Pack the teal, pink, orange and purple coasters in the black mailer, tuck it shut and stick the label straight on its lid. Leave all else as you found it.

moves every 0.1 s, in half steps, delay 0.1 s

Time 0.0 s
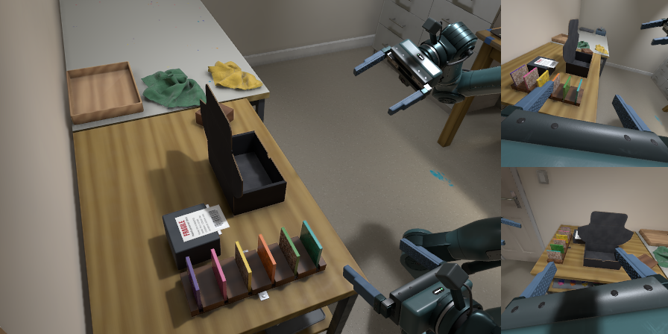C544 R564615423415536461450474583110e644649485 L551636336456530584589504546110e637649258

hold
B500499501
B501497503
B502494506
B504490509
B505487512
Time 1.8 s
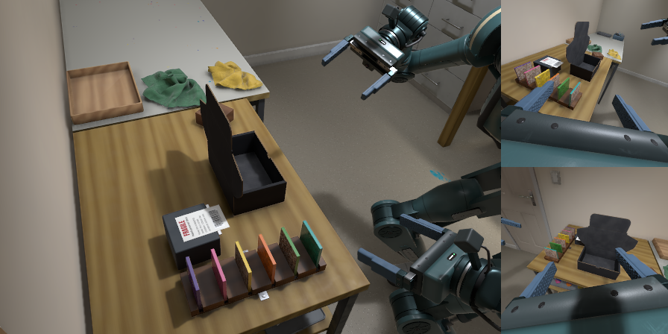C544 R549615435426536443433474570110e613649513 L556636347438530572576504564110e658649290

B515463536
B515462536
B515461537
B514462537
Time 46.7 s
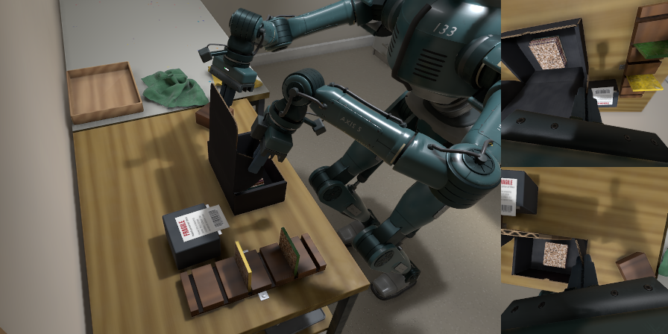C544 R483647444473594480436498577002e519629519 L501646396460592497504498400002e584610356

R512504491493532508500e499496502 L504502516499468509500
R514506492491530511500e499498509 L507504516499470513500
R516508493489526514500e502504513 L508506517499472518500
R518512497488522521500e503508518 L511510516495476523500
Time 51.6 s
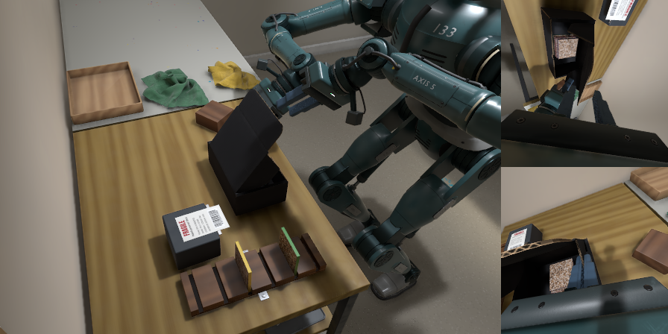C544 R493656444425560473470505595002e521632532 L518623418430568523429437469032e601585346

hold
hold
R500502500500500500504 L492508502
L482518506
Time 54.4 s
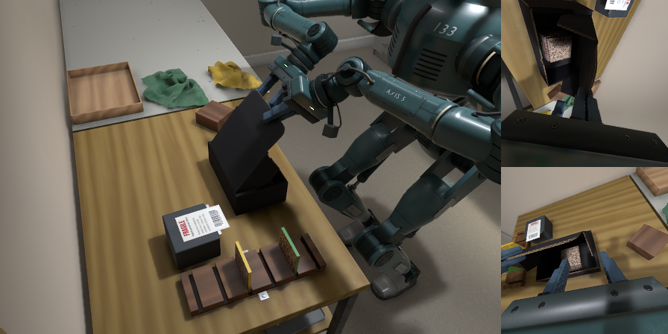C544 R506642448436569466461510592061e517617536 L509633422424562520435428474002e593592349

R499442486501478472500 L502510501486500534500
R484452476499478471500 L502510501486500534500e498542499
R469462467499476471500 L502510501486500534500e500542500
R456476457498476473500 L500510500486500534500
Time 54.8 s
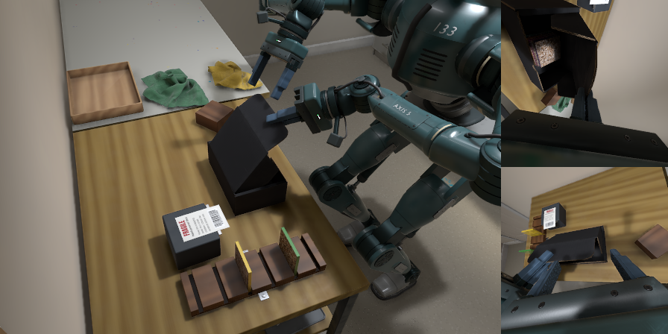C544 R506630444459580456449520584096e517610538 L510635422411544515454413482002e594601348

R449492453498476473500 L500510500486500534500
R448512447501476472500 L500510500486500531500
R452528440499478474500 L500510500486500531500
R462546439499478474500 L498510499487500532500
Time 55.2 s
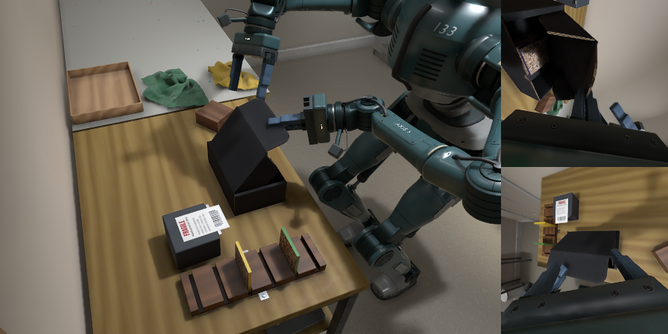C544 R496627434486586451440532573096e515609529 L511638423403522512477403490002e594611348

R471564440499478474500 L497510501487500532500e498538511
R483576440499478474500 L496510500486500531500
R489582442499478474500 L496510500486500531500
R492576451500482477500 L497510498487500532500
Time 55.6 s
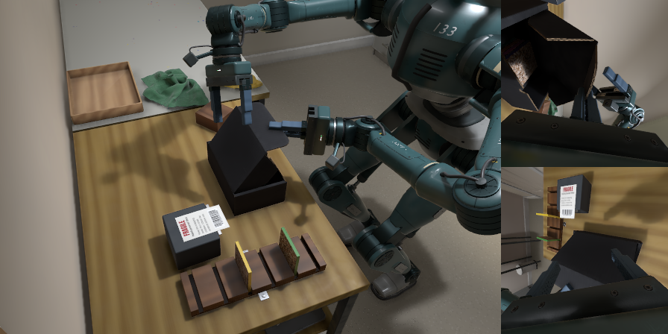C544 R489639421513585450437546562096e515614512 L511640423401499511501400500002e595620350

R494566459500484481500 L497510498487500532500
R498548473500490488500 L498510499489500526500
R500530484501494494500 L497508501490498520500
R499514495 L497504501494498510500
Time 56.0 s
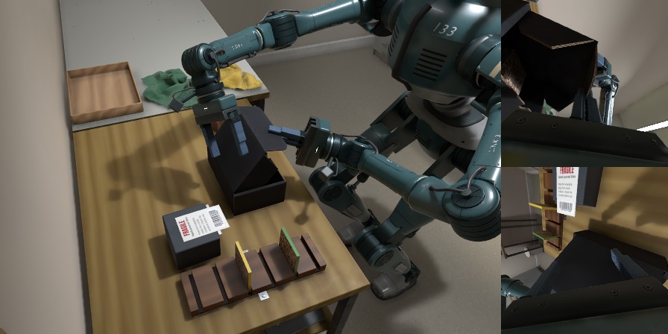C544 R488653411531582452437556554096e519616495 L510642422403478512523403509002e595628353

R498504499500500500500 L500500500498500503500
L500500500
hold
L498500499499500502500
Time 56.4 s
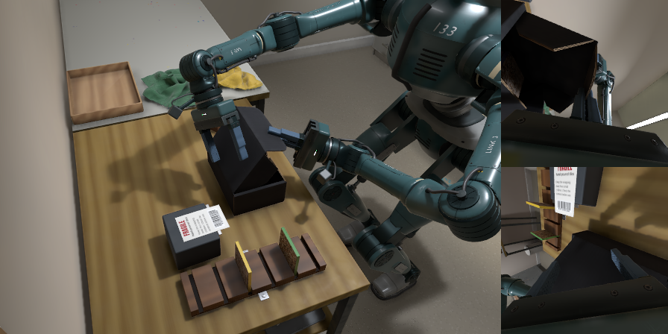C544 R488655411533582452437556554096e520616493 L510642422404474513528405511002e595629354

R501504503501502498500 L495502497497500510500
R502508504 L492504498494502513510
R503508502 L492510498500502496508e496494500
L497516498508500475512e500484493
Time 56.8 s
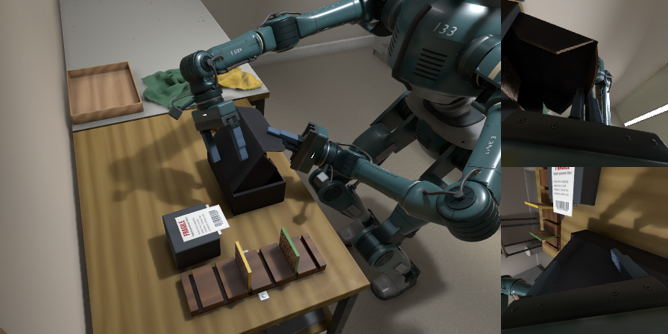C544 R488656411533582452438557554096e520616493 L509643422406469514533406512009e594630354

R503504502500500500500 L498520499513498468500e503484490
R503506502499498502500 L498524499513500468510
L498526499512500465500
R504506500502498501500 L500526500513500463509
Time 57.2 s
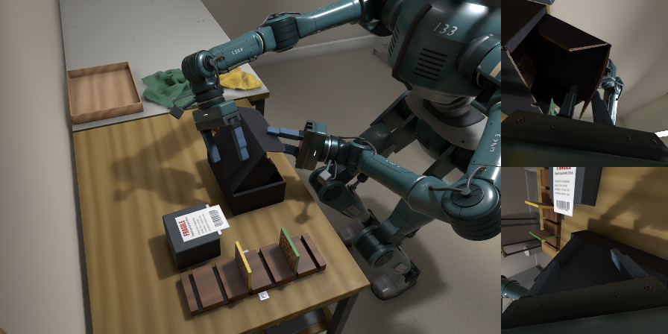C544 R489656411532582452437556553096e520617495 L509646422402486512515401505027e595627353

R506506501501498503500 L502528501514500462500
R505506503501498503500 L503526502513500463503
R505506503502496504500 L504526500513500463500e494470494
R508508502501494505500 L506524501515500464500e494470494
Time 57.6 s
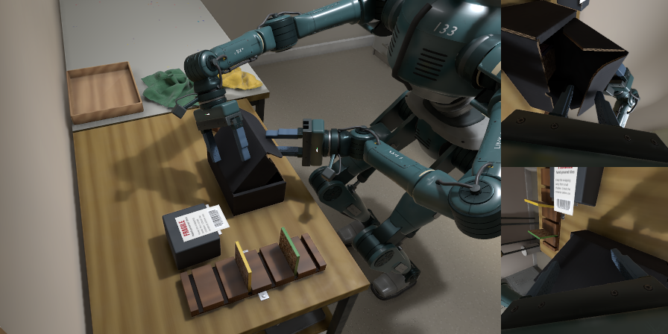C544 R489656412530583452434554552096e519618496 L510651422402513512486401495040e595624351

R508508502500494507500 L508524502515500464500e494468494
R507508504500496507500 L508522502513500463505
R508508502501496505500 L508522502513500463500
R506508501501496505500 L508518502514500466500
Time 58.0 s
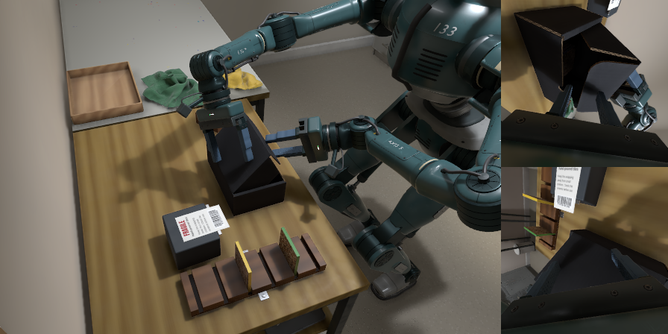C544 R490657412526584453428549549096e519619498 L512655423408536515462408485046e594617350

L504512500509500477500
L500508500
R502506501501500498500
hold
L498508499501500494505
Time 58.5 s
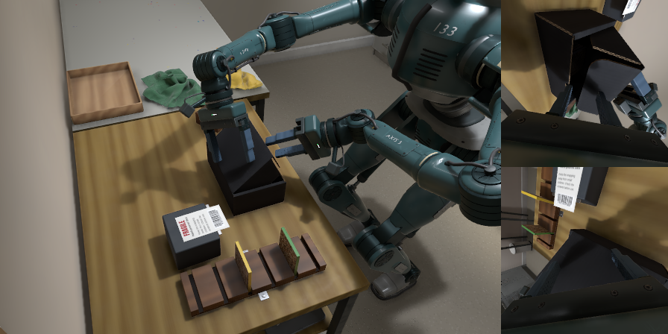C544 R491657412524585454426547548096e519619499 L513656424412545517452414481046e593613349

R503510502503496502500 L500520500505498484500
R505514503505492508500 L500532500508498475505
R509518505504490512500 L504536500511498467500
R510518506504490516500 L511534502513498463500
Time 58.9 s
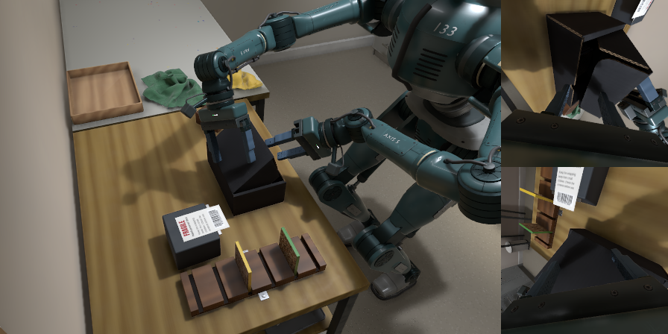C544 R491658412523587455423544546096e519619499 L514659424417553518444420478054e592612350

R509520505505490519500 L514534504512500465500
R509518505504490521500 L514530504510500471500e490474505
R509518505502490527500 L516522505507498481500
R510518503504492533500 L517512506
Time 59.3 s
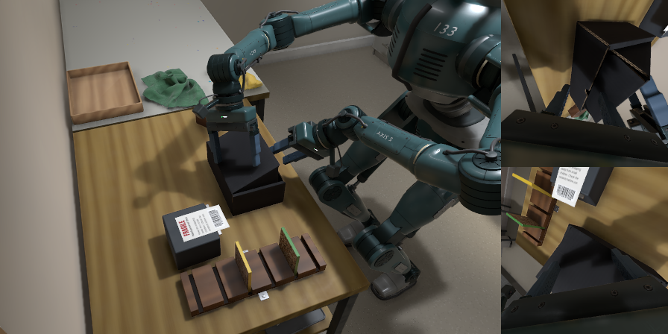C544 R493660413512590459414530541096e518620503 L517665425431568523428437472054e591606350

R510520503504492535500 L521498508
R509524505505492534500 L523482509
R507524504506494532500 L523480509
R502516504504496528500 L521482508
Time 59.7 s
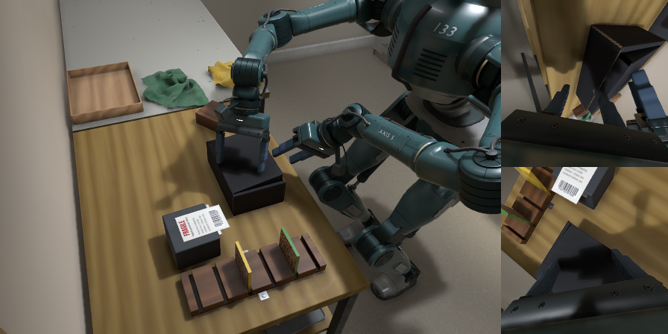C544 R494663413491591460407507536096e517620508 L522666427433571523426440471054e591606350

R502510504500498523500 L511490505
R502508504499500518500
R501510503498500511500
R501512503502498504500
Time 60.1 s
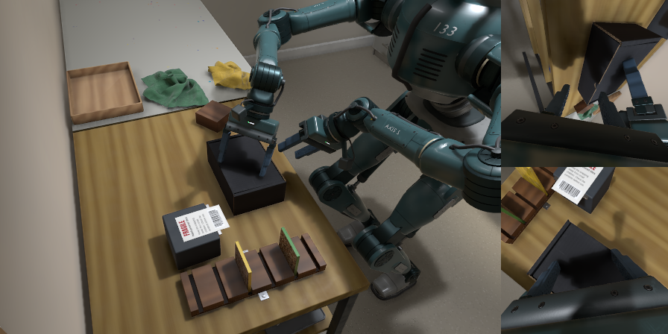C544 R495664414475588460407490536096e517620510 L524663428433571523426440471054e592605349

hold
hold
R494492510505502499500 L501494482495498504474
R486474522507504497460 L503486460492492509500
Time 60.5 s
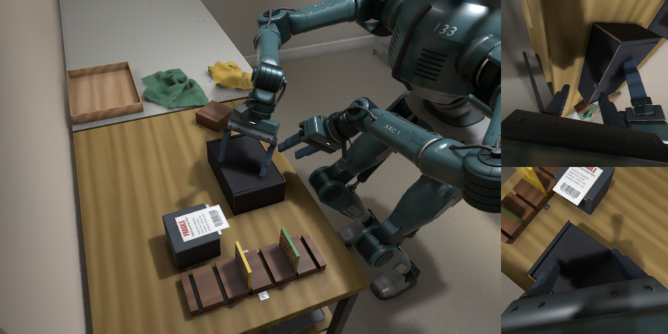C544 R495664414475588459407490535095e517621511 L524663428433571523426440471054e592605349

R469468540510512492460 L500478430486486512500
R454478556514518485460 L492472406481482516500
R447486564515520483460 L475472398477480519500e539484479
R449488565515520483460 L461478402476480520500
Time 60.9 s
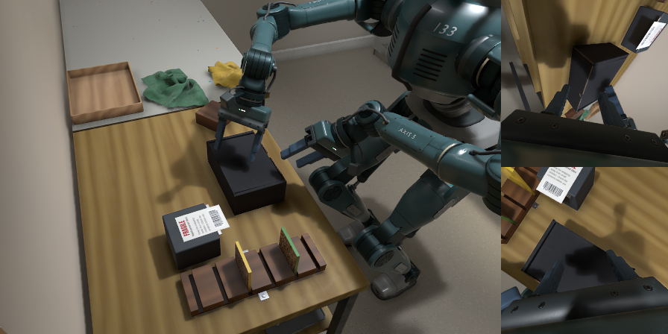C544 R489659422478592467410493543075e516616513 L524659414425566510434430471054e600604345

R462490552511516486460 L446490408476480520500
R475494534508510491460 L435508414476478520500
R487498518505504496465 L425522427476478520500e466526517
L420528435476478520500
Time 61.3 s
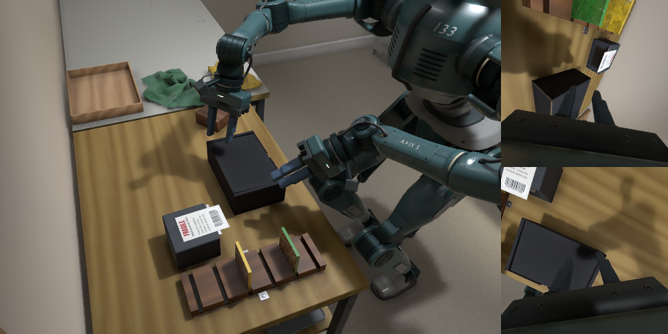C544 R480657433485596477415499553039e515613515 L513656393416553487450416476028e602605344

L425530447480482518500
L433530459483484516500
L452522475487488511500
L470514489491494506500
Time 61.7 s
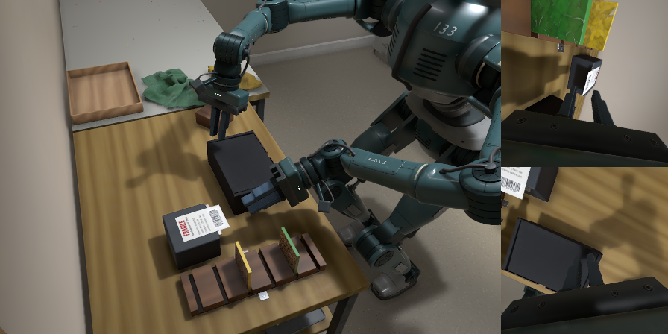C544 R480657434485596478415499553013e515613515 L496663381414538467465408484028e592612350

hold
L496502502
hold
hold
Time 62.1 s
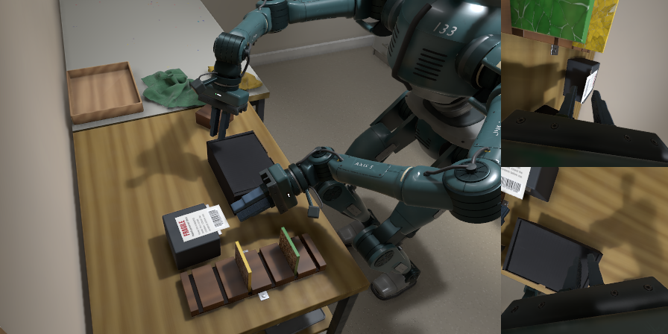C544 R480657434485596478415499553013e515613515 L493664379413534463469406487028e590615352

L485504491500498500500e492496505
L470506484500498500494e483500513
L464506483e483498513
L464502485500500500494
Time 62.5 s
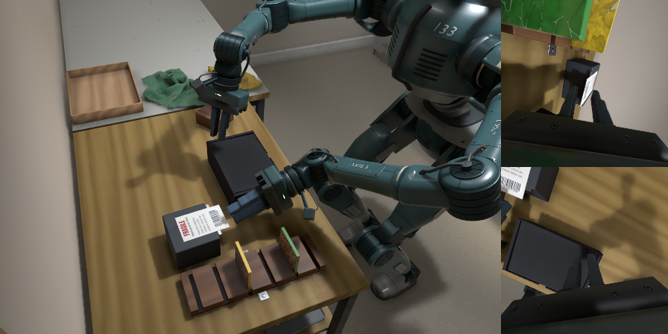C544 R480657434485596478415499553013e515613515 L489665378414534463469406486022e588615354

L477498491
L490498497500500500494
L498498499
L500498500502500501497
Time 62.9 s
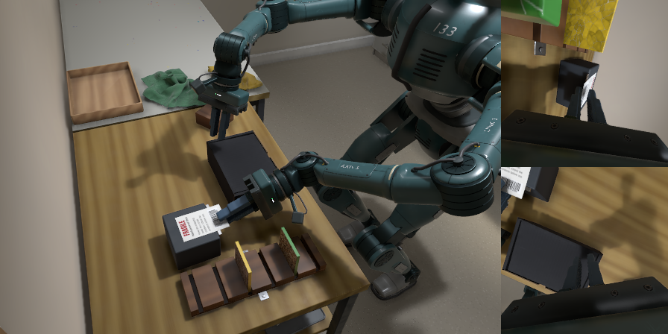C544 R480657434485596478415499553013e515613515 L484665376414534462469406486010e585614355

hold
L500500500500500500497
hold
L502506501
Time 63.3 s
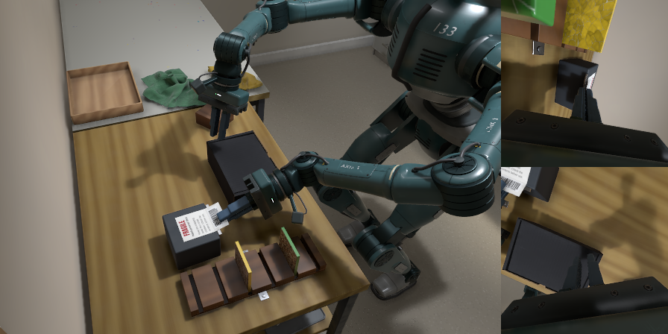C544 R480657434485596478415499553013e515613515 L484664375414534463470406486000e586614355

hold
hold
L507488504
L514470508
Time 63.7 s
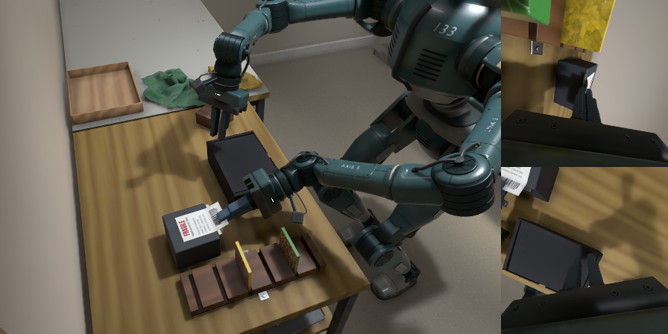C544 R480657434485596478415499553013e515613515 L484664375414533462470406486000e586614355

R500498500 L525444517498500503500
L528428527495502509500
L532432552495502511500e499476497
L536446576495502511500e484486511
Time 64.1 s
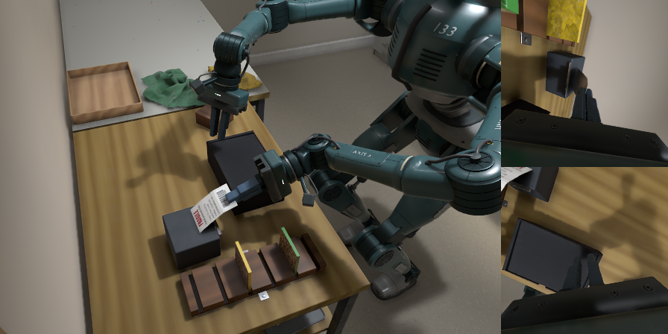C544 R480657434485596478415499553013e515613515 L489652381412529463473404488000e588610352

L538468591495502509500e471502525
L537486600496500507500e458512538
L535506601497500505500e451522550
L533520600
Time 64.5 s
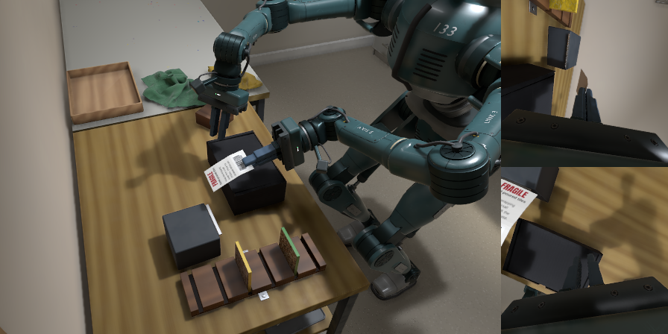C544 R480657434485596478415499553013e515613515 L498646401410523463479403492000e582609357

L529524590
L523522577502500501500
L516516554
L508510533
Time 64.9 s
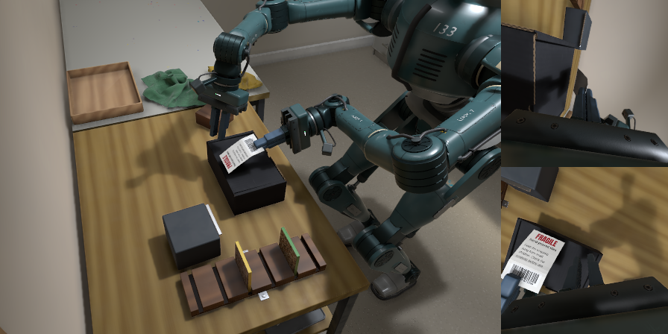C544 R480657434485596478415499553013e515613515 L503650418410522463480402492000e573617369

L503504514
hold
L500500500
hold
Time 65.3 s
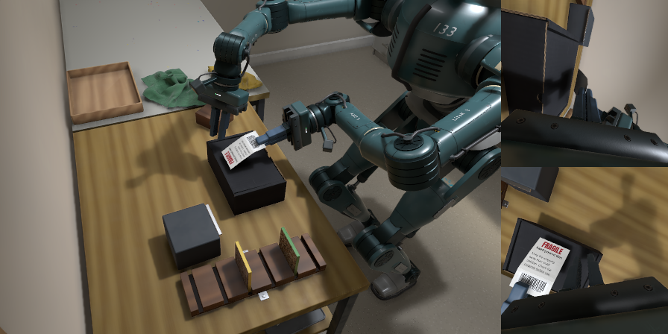C544 R480657434485596478415499553013e515613515 L504651422410522463480402491000e571619373

L500504500
L500518500499502502500
R501500498500502500500 L499534502e499514509
R502502492501508498500 L505542503499500502500e498516511
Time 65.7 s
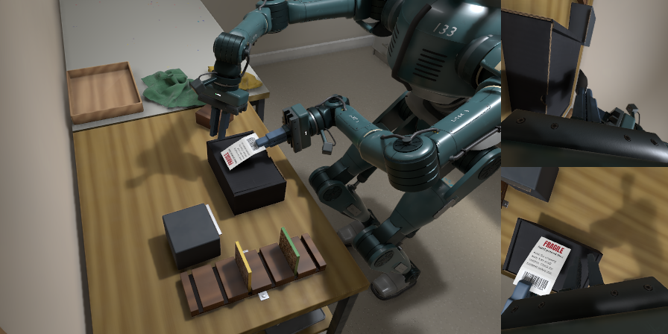C544 R480657434485596478415499553013e515613515 L504654422409521463481402492000e572620373

R506504483502514497500 L511542505
R510506471503524495500 L510532503
R513508463507532492500 L507520504
R514510462507534492500 L503508502
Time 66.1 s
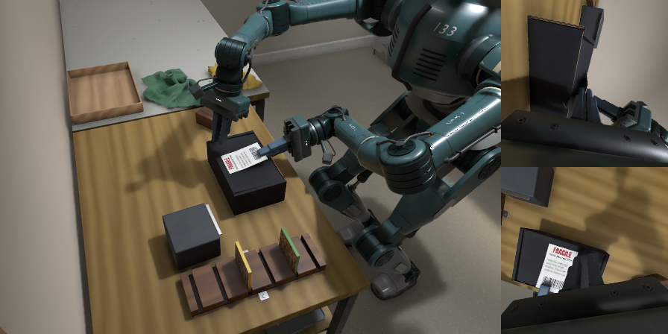C544 R481658429485597482423500564013e515613510 L506662423409520463481402492000e572624375

R514510462505534491500
R514510462505534491500
R514510462507530492500
R509518473506522494500
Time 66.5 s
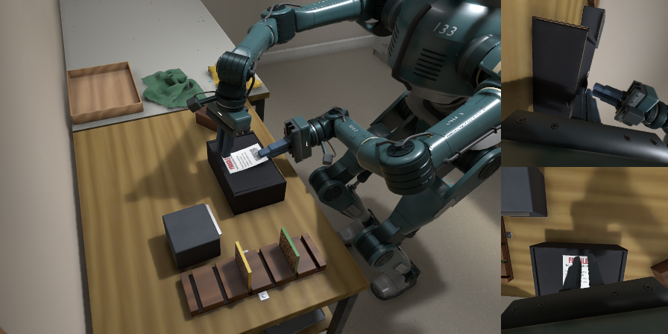C544 R484660420488599491443501582013e518612497 L506662423409520463481402492000e572624375

R505526484502514497500 L500500500500500500512
R502528492500508500500 L500496500
R502524497 L500494500
R500514500500500500500 L503496502
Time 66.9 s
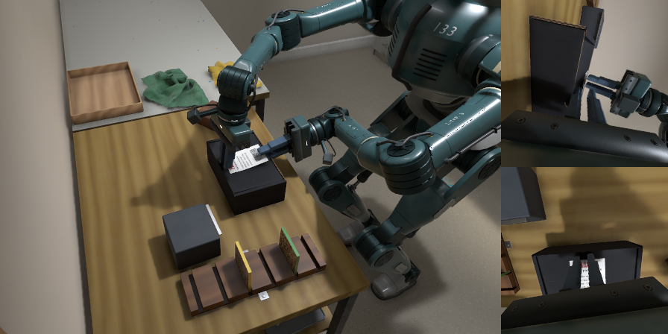C544 R486665417489599494451500587013e521613490 L506662423409520463481402492012e572624375

L508496502
L517496506
L524500510
L536506515
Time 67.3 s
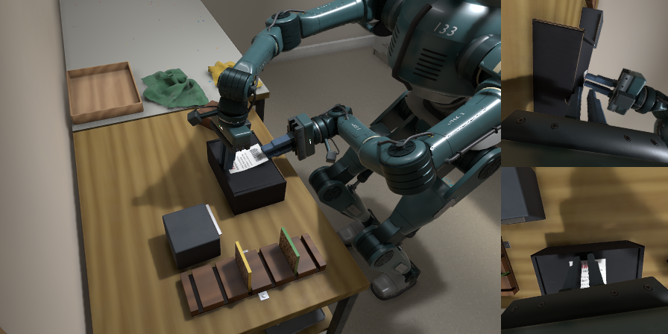C544 R486665417489599494451500587013e521613489 L509661424409520463481402492012e572624375

L541514518
L523528509e500516512
R499508502 L503546502e501516510
R508508507 L498546499
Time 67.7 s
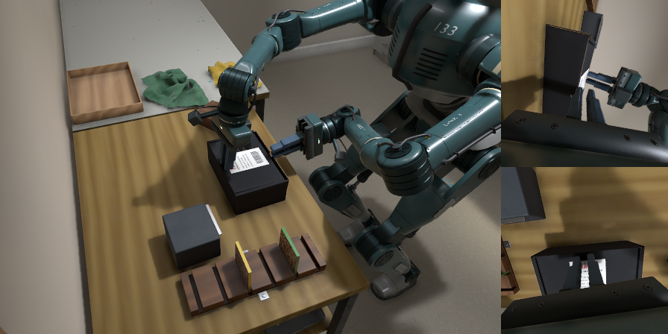C544 R486665417489599494451500587013e521613489 L514662426409517463484401493009e572627377

R522508511
R546508521
R563510527
R571510529 L496502500
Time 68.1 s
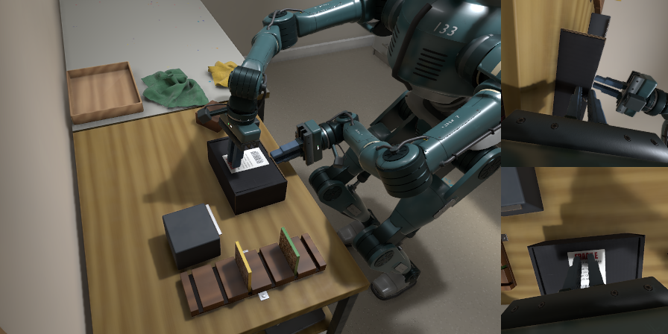C544 R492666420488599493451500587013e519615494 L514668426409520463481402492012e572629377

R569510528
R556508523
R537506516500500496527
R515494507
